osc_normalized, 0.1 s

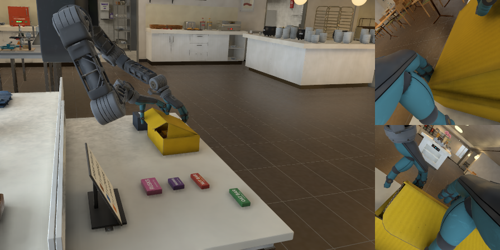R 369 22 132, 36 5 -93, 92 16 36, 96, tips 14 -17 121, 21 106 124, 4 106 126, -13 107 122. L 489 136 71, 6 -5 -100, -77 63 -8, 82, tips 15 1 125, 18 -98 125, 4 -94 125, -13 -95 122. Base. Camera 199 -1589 636, 19 93 -32, 98 -19 4

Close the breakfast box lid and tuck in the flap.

[0.056, 0.011, -0.011, 0.000, -0.005, 0.001, -0.95, 0.002, 0.007, 0.001, 0.000, 0.000, 0.000, 0.000, 0.000, 0.000, 0.000, 0.000, 0.000, 0.000, 0.000, 0.000, 0.000, 0.000, 0.000, -0.66, 0.000, 0.000, 0.000, 0.001, 0.007, 0.003, 0.000, 0.000, 0.000, 0.000, 0.000, 0.000, 0.000, 0.000, 0.000]
